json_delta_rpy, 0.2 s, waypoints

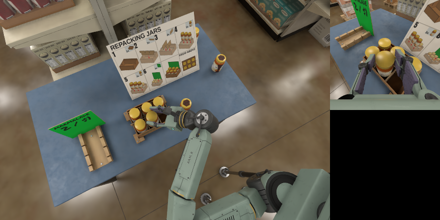R 737 57 140, 76 31 -57, 38 -93 0, 50. Base. Camera 563 184 823, 21 -25 -94, -76 -65 0

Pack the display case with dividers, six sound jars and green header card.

{"arm": {"position": {"x": -1.0, "y": 0.3, "z": -19.8}, "rotation": {"roll": 0.0, "pitch": 0.0, "yaw": -0.1}, "grip": 0.33}}
